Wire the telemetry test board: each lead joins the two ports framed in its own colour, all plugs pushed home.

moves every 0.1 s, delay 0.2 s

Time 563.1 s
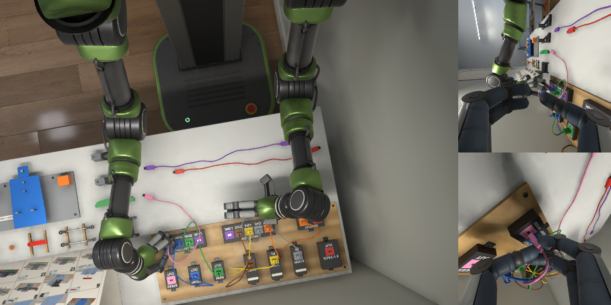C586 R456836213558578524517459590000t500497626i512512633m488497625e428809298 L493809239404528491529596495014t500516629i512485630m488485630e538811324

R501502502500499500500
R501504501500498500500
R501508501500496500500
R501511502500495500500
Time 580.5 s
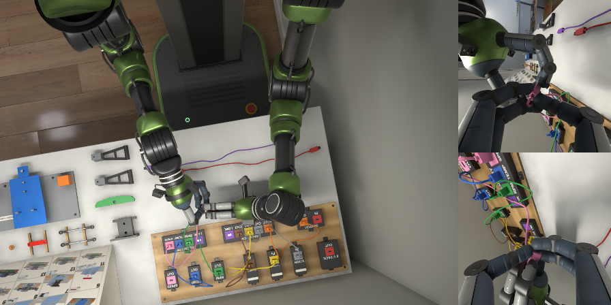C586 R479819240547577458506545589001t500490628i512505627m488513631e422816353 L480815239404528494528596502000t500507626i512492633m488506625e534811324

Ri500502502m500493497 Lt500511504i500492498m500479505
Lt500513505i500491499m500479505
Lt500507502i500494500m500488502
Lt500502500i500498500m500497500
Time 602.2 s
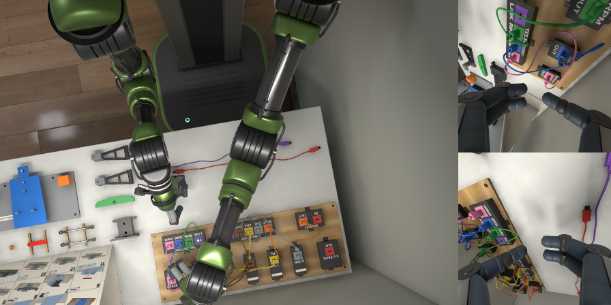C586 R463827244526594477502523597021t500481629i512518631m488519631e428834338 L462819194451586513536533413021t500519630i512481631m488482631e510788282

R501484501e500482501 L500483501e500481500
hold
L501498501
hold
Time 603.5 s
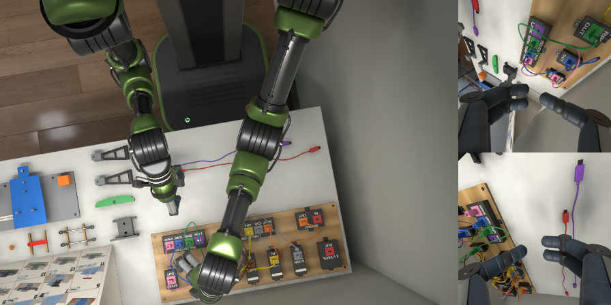C586 R461824253518597485494517598021t500481629i512518631m488519631e426825344 L469811203447584513539537416014t500515628i512484630m488485630e515789288

R497531521508493511500 L543498552507493507500
R499519512505496506500 L542502551507493507500
R500510507 L541507551508493507500
R500502503 L540515550508493506500m500499500
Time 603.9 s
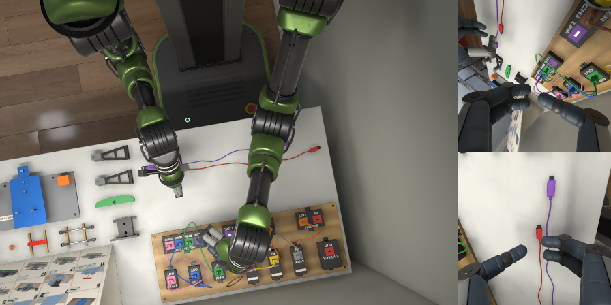C586 R459836265503600497481503598021t500481629i512518631m488519631e422824351 L483810220440579513544546423011t500514629i512486630m488486630e524803299

L539520548507493506500
L533521541506494505500
L526517532505495505500
L515510519
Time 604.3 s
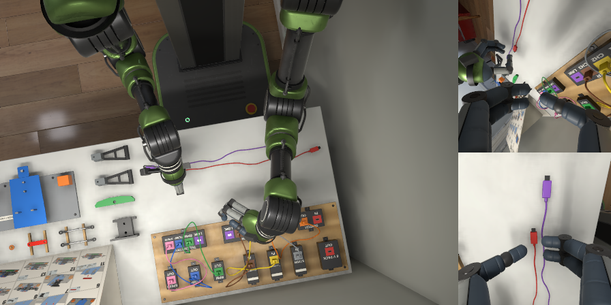C586 R459838266500600500479500598021t500481629i512518631m488519631e421824352 L496814237433573513546555431014t500516630i512485631m488485631e532813312

hold
hold
hold
hold
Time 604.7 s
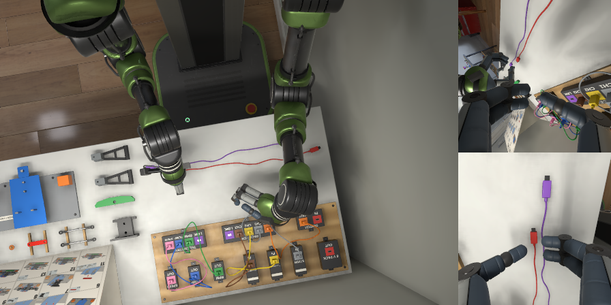C586 R459838266500600500479500598021t500481629i512518631m488519631e421824352 L503818245429569513547560435014t500516630i512485631m488485631e536817321

hold
hold
L500500501
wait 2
R501508501500502500500
R501517500500504500500
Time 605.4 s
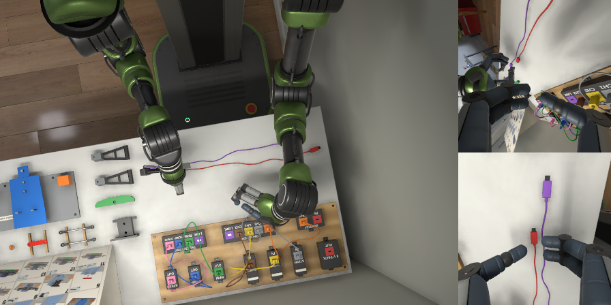C586 R459838266500600500479500598021t500481629i512518631m488519631e421824352 L503819245429569513547560435014t500516630i512485631m488485631e536817321

R501522500500504500500
R501521500500503500500
R501515500500502500500
R501509497
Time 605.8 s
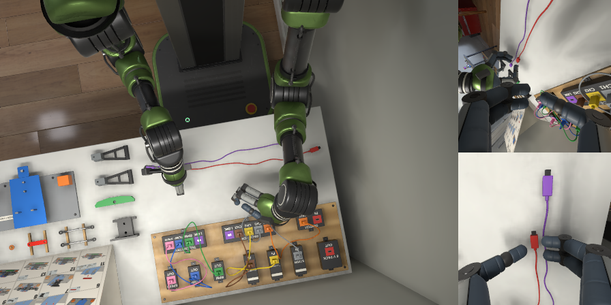C586 R459843266500600500483500598021t500481629i512518631m488519631e420823353 L503819245429569513547560435014t500516630i512485631m488485631e536817321

R501504492
R502501487
R502500484
R503499484
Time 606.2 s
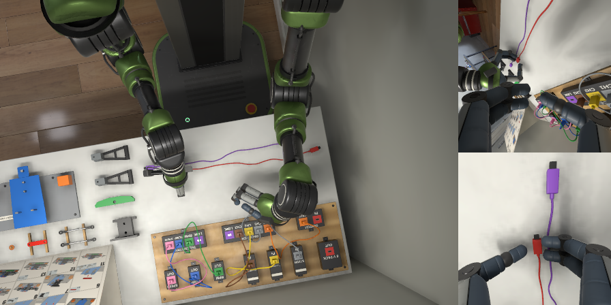C586 R459847265500600500484500599021t500481629i512518631m488519631e420823354 L502819245429569513547560435014t500516630i512485631m488485631e536817321

R502499491
R501500498
R499502504
R499504505t500504500i500496500m500495499
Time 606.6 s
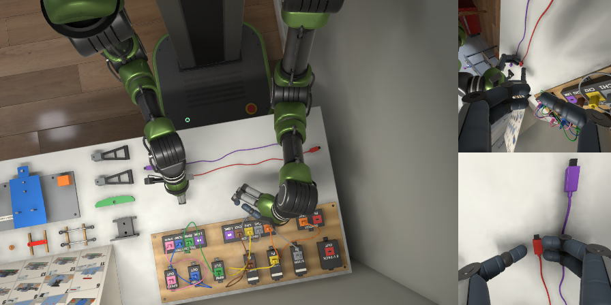C586 R460847260500600500484500599021t500481629i512518631m488519631e423824349 L503819245429569513547560435014t500516630i512485631m488485631e536817321

Rt500505500i500495500m500494499
R500502502i500495500
R500502501t500504501i500495500m500495500
Rt500504501i500495500m500495500
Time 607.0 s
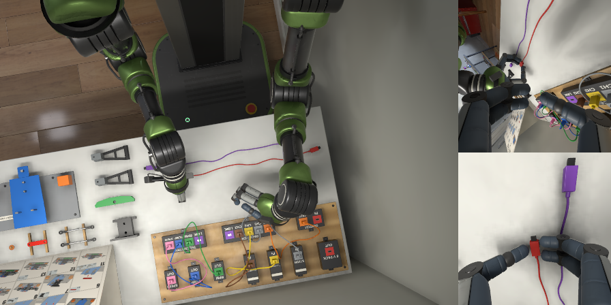C586 R460848261500600500484500599013t500484629i512515631m488515631e422824350 L502819245429569513547560435014t500516630i512485631m488485631e536817321

Rt500500501i500499500m500499500
Rt500501499i500499499m500499499
Rt500503497i500497497m500498497
Rt500505497i500496497m500496497
Rm500497498
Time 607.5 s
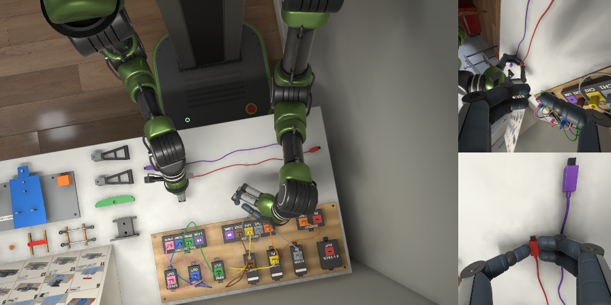C586 R460848261500600499484501599010t500486629i512513631m488513631e422824351 L503819245429569513547560435014t500516630i512485631m488485631e536817321

Ri500497499m500497499
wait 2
R500499502t500506497i500495498m500495498
R500496502t500508496i500494497m500494497
R500488501
R501479500499501499500i500493497m500494497 L499499500
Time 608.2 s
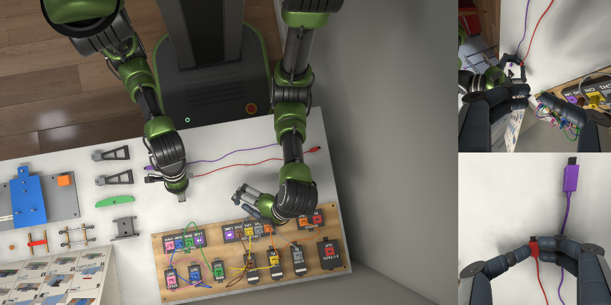C586 R460848261500600500484500599008t500487628i512512630m488513630e422824351 L503819245429569513547560435014t500516630i512485631m488485631e536817321

R503471497497504496500t500505498m500494498 L498499499502497502500
R505466495494507493500t500506497 L496498498505494504500
R507465492492509489500i500494497 L494497496508490508500
R508465490490511486500t500507496 L493496495510488510500
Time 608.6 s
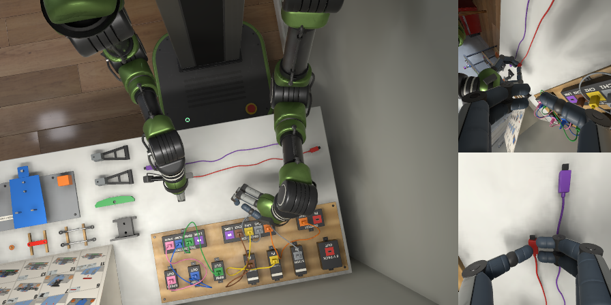C586 R460842260502600499485501599004t500489627i512510630m488510629e423824349 L502819244429569513547561436014t500516630i512485631m488485631e536817320

R510466488489513485500 L491495494512486512500
R511468487488513484500 L491495493512485513500
R514474484488513484500 L490495493512484513500
R517480480488513484500 L490495493512484513500
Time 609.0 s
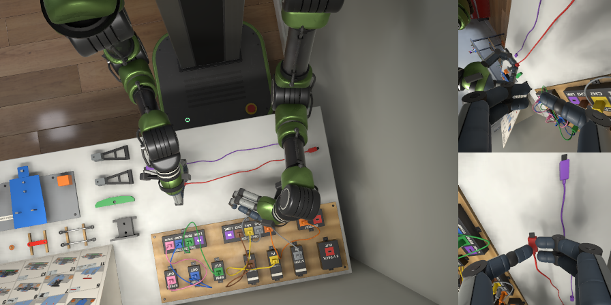C586 R463831257515598488499513599004t500489628i512510629m488510630e424824348 L500817243420560510547572449014t500516630i512485631m488485631e536816319

R520485477488513484500t500507497i500492497 L490495494513484513500
R522487475489513484500 L490495493513485513500
R523489475489513484500i500491495m500498499 L490495493513485513500
R523489474489513485500i500489494 L490495494512485513500
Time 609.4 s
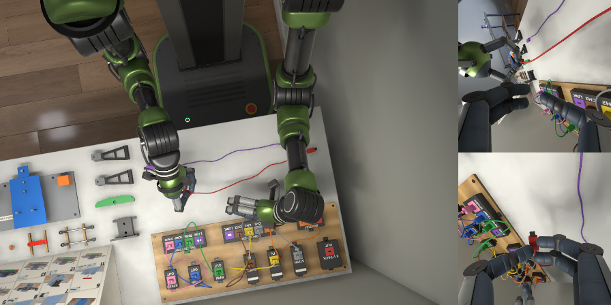C586 R469823250530591471517525595001t500490627i512511631m488506628e424824347 L496815240411546502543585469014t500516630i512485631m488485631e537817320

R522490476489513485500 L491495494512485512500
R519490478489511487500 L491495495511486511500
R514493485492508490500 L494496497508490508500
R509495491495505494500 L496498499505494505500
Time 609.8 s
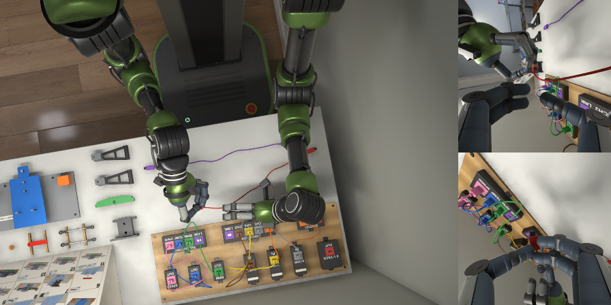C586 R477819241540580455537531588000t500491628i512512632m488504627e424825345 L493814237406532492533594489014t500516630i512485631m488485631e538817321

R504498496 L498499500
hold
hold
R500499501
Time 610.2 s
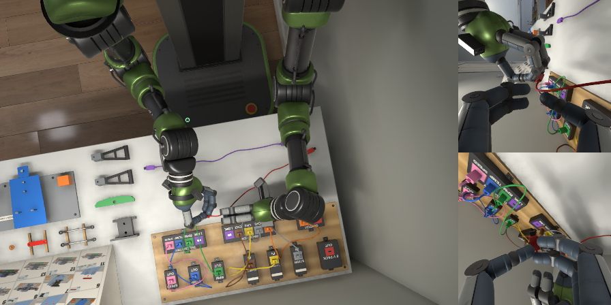C586 R481817236543573447546533582000t500491628i512512632m488504627e425825344 L491813236405526485526596499014t500516630i512485631m488485631e538818322

Rt500506498i500488493
L500499501
R499501503501499502500
R498505507504495505500t500507496i500488493m500498500
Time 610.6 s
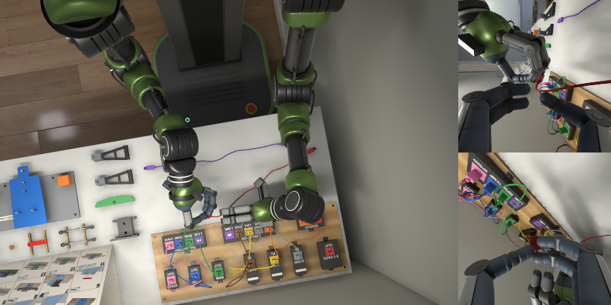C586 R481817236543573446546533582000t500491628i512512632m488504627e425825344 L491813235405526485526597499014t500516630i512485631m488485631e538818322

R496509512507492510500
R495513515509489513500
R495515517510487515500
R495516517511486516500
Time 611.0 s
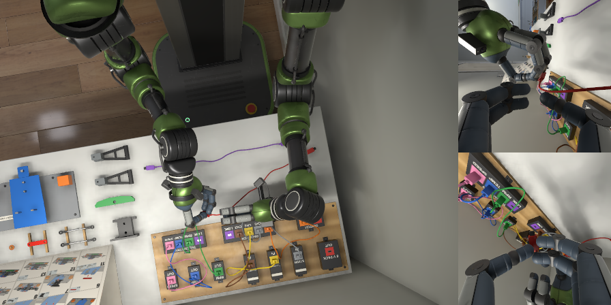C586 R481819238541577451541532585000t500490629i512511631m488503627e425825343 L491813235405526485526597499014t500516630i512485631m488485631e538818322

R495516517512486516500
R495517516512486516500
R496518514512486516500
R497520511511486516500
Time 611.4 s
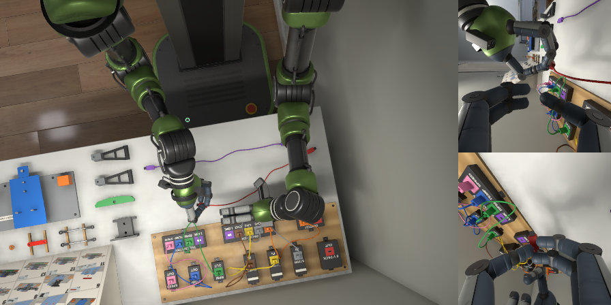C586 R479824243533588467522527594000t500490629i512511631m488502627e426825342 L491813235405526485526597499014t500516630i512485631m488485631e538818322

R498521508511486516500
R499522506511487515500
R500523506511487515500
R500523506511487515500
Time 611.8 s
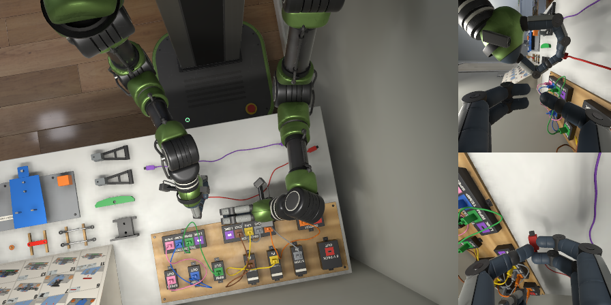C586 R477831248519597483502517599000t500490629i512511631m488502627e428825338 L491813235405526485526597499014t500516630i512485631m488485631e538818322

R500522505509489512500
R500520504506493508500
R500518502
R499516502
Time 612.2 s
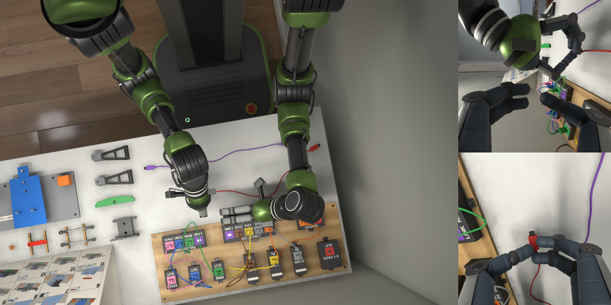C586 R477839250503600497485503599000t500490629i512511631m488502627e431825333 L491813235405526485526597499014t500516630i512485631m488485631e538818322

R499512501t500504498i500494497
Rt500501500i500499500
Rt500498500i500502500m500502500
Rt500497500i500503500m500503500
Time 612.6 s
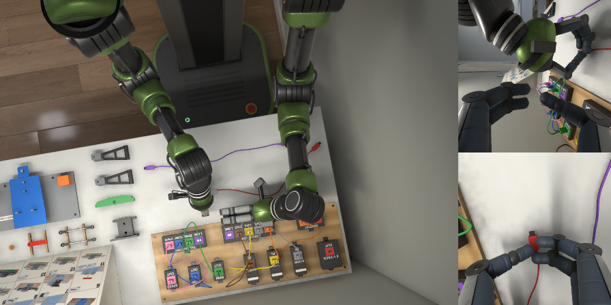C586 R476845250500600500482500598000t500490629i512511631m488502627e431825334 L491813236405526485526597499014t500516630i512485631m488485631e538818322

R500500501t500495500i500505500m500505500
Rt500491500i500508500m500512502
Ri500506499m500512503
Rt500495500i500503499m500511503
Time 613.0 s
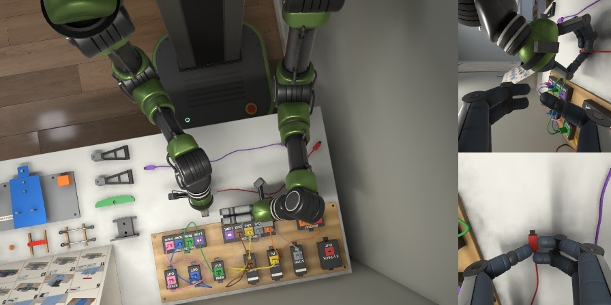C586 R476846250500600500482500598004t500488629i512513631m488505627e431825334 L491813235405526485526597499014t500516630i512485631m488485631e538818322

hold
hold
Rm500502501
hold
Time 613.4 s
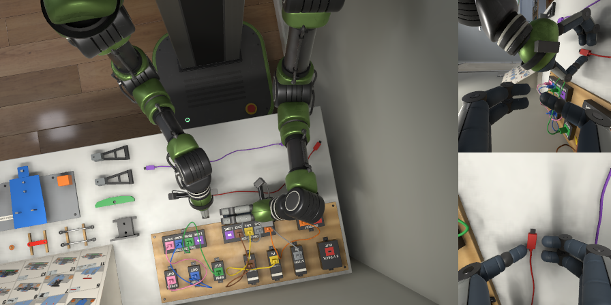C586 R476846250500600500482500598020t500481630i512518631m488517630e431825334 L491813235405526485526597499014t500516630i512485631m488485631e538818322

hold
hold
hold
R499499500
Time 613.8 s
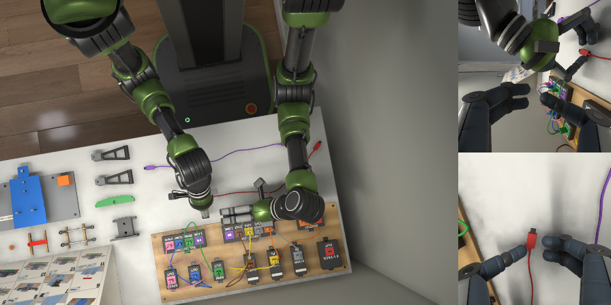C586 R476846250500600500482500598021t500481630i512518631m488518630e431825334 L491813235405526485526597499014t500516630i512485631m488485631e538818322

hold
hold
hold
R498499500500506500500
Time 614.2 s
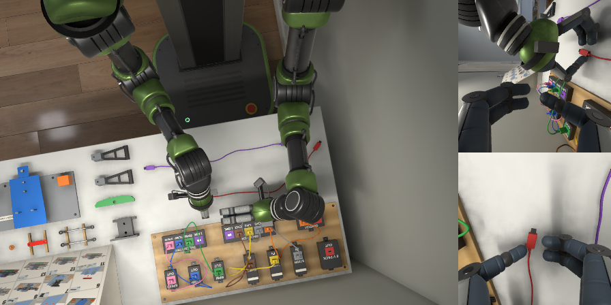C586 R476846250500600500482500598021t500481630i512518631m488518631e431825334 L491813235405526485526597499014t500516630i512485631m488485631e538818322

R496498499500511500500
R495498498500517500500
R494499497499518500500
R495503498500517500500
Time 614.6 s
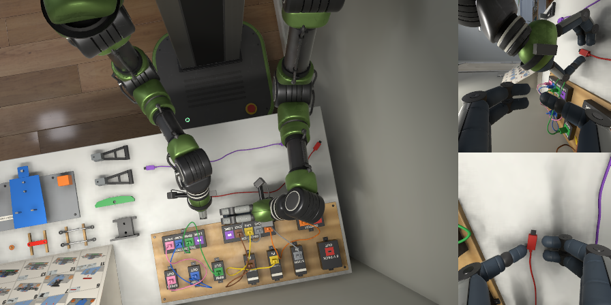C586 R475846249500600500490500599021t500481630i512518631m488518631e431825334 L491813236405526485526597499014t500516630i512485631m488485631e538818322

R495506499500513500500
R497507500
R498506501
R500504501
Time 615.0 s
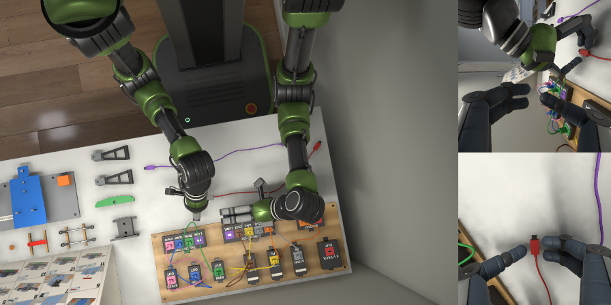C586 R474847248501600500508500600021t500481630i512518631m488518631e432825333 L491813235405526485526597499014t500516630i512485631m488485631e538818322

hold
hold
Rt500503501i500496500m500496500
Rt500504501i500495500m500495500
Ri500495500m500495500
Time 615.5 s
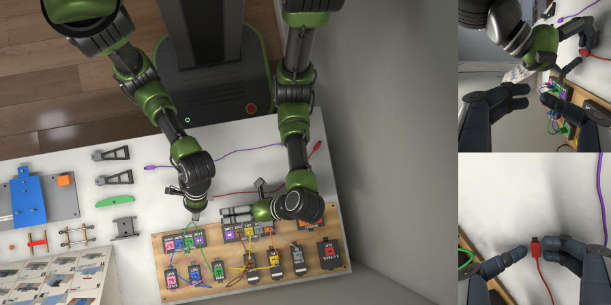C586 R474848248500600499510501600020t500481629i512518631m488518631e431825333 L491813236405526485526597499014t500516630i512485631m488485631e538818322

Rt500504501i500495500m500495500
Rt500504501i500495500m500495500
Rt500499501i500499500m500495500
Rt500500499i500499499m500499499
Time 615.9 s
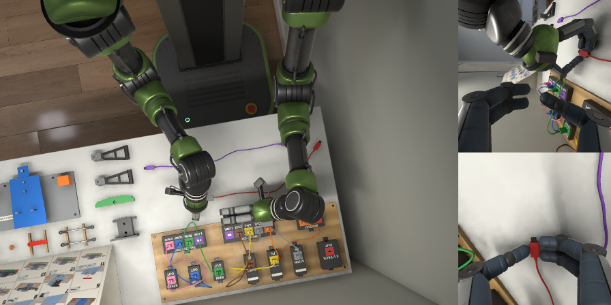C586 R474848248500600499510501600011t500485629i512514631m488514631e431825333 L491813235405526485526597499014t500516630i512485631m488485631e538818322

Rt500502498i500498498m500498498
Rt500505497i500496497m500498497
Rt500505498
Ri500497499
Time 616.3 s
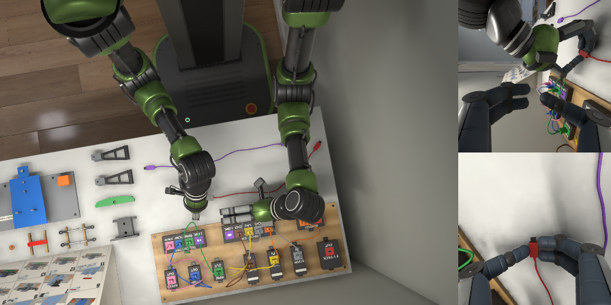C586 R474848248500600499510501600010t500485628i512512630m488512631e431825333 L491813236405526485526597499014t500516630i512485631m488485631e538818322

Rm500497499
hold
hold
R500499502t500506498i500495498m500495498
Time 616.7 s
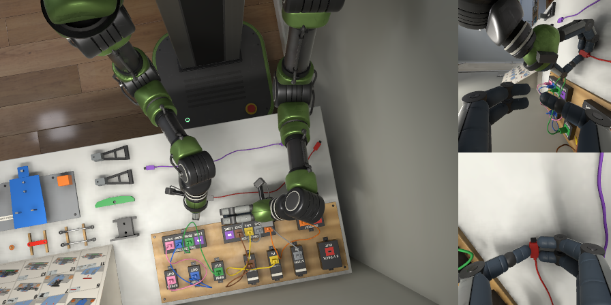C586 R474848248500600500510500600009t500486628i512512630m488512630e431825333 L491813235405526485526597499014t500516630i512485631m488485631e538818322

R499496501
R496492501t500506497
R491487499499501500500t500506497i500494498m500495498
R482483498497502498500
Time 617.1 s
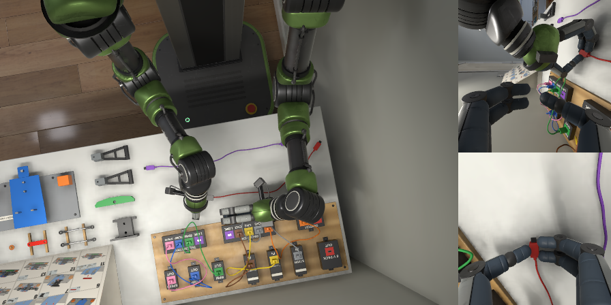C586 R474848248500600500510500600008t500487628i512512630m488512630e432825333 L491813235405526485526597499014t500516630i512485631m488485631e538818322

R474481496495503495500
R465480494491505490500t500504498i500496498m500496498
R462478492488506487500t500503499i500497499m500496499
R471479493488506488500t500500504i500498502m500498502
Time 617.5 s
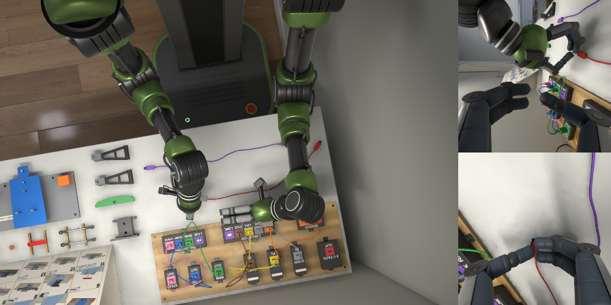C586 R469843248502600497512502599000t500492625i512507629m488508628e430825334 L491813235405526485526597499014t500516630i512485631m488485631e538818322

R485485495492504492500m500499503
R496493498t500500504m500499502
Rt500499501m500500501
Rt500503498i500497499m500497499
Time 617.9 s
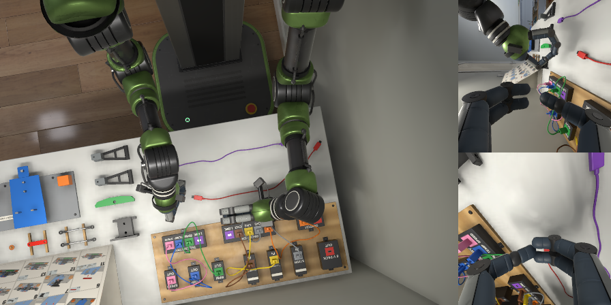C586 R459836245515598485519512597000t500493628i512505630m488505630e427825341 L491813236405526485526597499014t500516630i512485631m488485631e538818322

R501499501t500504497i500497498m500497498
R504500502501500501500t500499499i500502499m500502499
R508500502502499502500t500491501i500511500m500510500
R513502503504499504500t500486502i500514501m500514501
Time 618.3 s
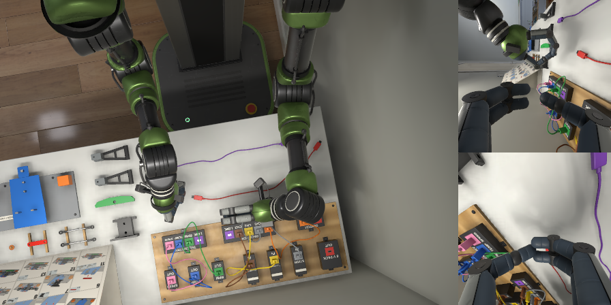C586 R459836244516597484520513597000t500494628i512504630m488504630e427825342 L491813235405526485526597499014t500516630i512485631m488485631e538818322

R516502503505499506500i500512501m500512501
R518502504506499506500
R519502504506499506500
R519503504506498506500
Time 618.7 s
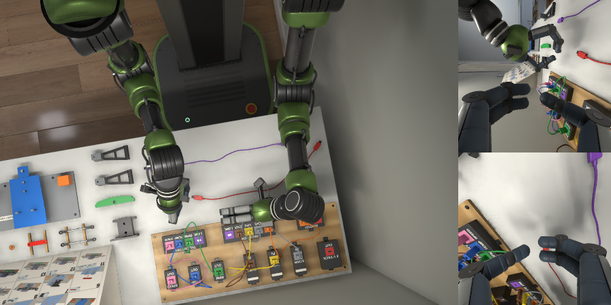C586 R462837245514598487518511598011t500485629i512513630m488513630e428825338 L491813236405526485526596499014t500516630i512485631m488485631e538818322

R518503503506498506500
R518502503506498506500
R515502503505499505500
R511501503504500504500
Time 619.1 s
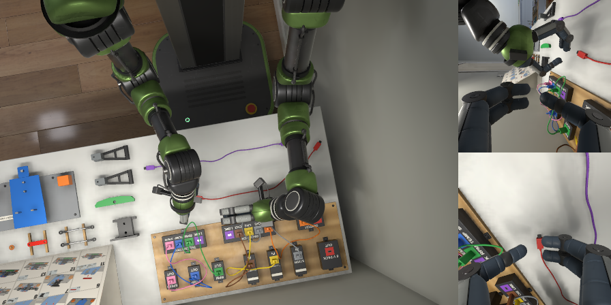C586 R469838246505600495516504599021t500480630i512518630m488518630e431825332 L491813235405526485526597499014t500516630i512485631m488485631e538818322

R506501502502500502500
hold
hold
R500499501
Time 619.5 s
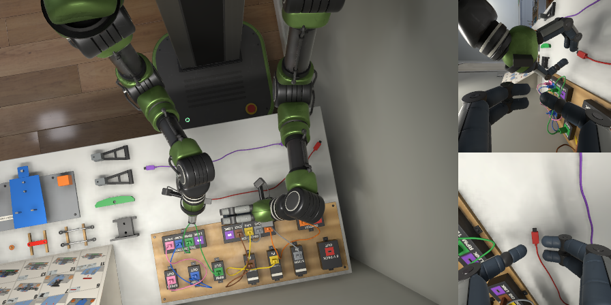C586 R473838247500600500515500599021t500480630i512518630m488518630e435824328 L491813235405526485526597499014t500516630i512485631m488485631e538818322

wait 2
R500508501
R499517502500501500500
R499523502
R499521502
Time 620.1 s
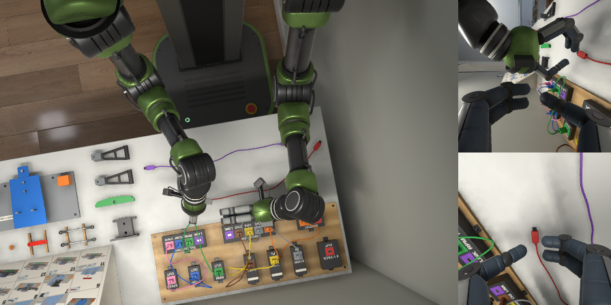C586 R473840247500600500515500599021t500480630i512518630m488518630e435824328 L491813235405526485526597499014t500516630i512485631m488485631e538818322

R499518501
R499514501
hold
R500503501
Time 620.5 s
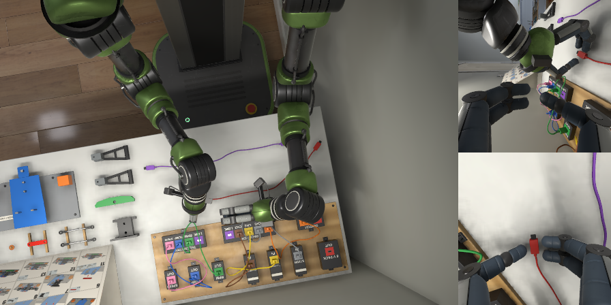C586 R473847247500600500516500599021t500480630i512518630m488518630e433824331 L491813236405526485526597499014t500516630i512485631m488485631e538818322

hold
Rt500503501i500496500m500496500
R500502501t500504501i500495500m500495500
hold
Rt500504501i500495500m500495500
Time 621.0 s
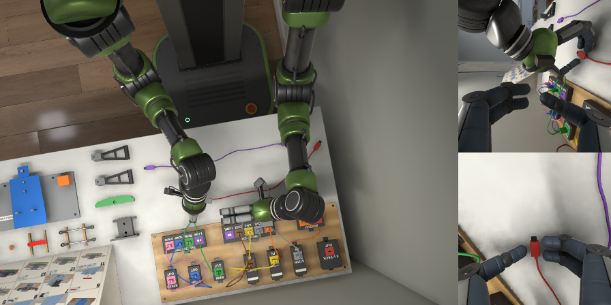C586 R473848247500600499516501599019t500481629i512518630m488518630e432825332 L491813236405526485526597499014t500516630i512485631m488485631e538818322

Rt500504501i500495500m500495500
Rt500499501i500495500m500495500
Rt500501499i500499499m500499499
Rt500503498i500498498m500498498
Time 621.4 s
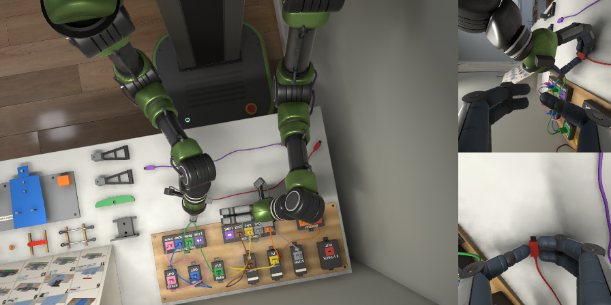C586 R473848247500600499516501599010t500486629i512513631m488513631e432825332 L491813236405526485526597499014t500516630i512485631m488485631e538818322

Rt500505497i500498497m500498497
hold
Rm500497498
Rt500504499i500497499
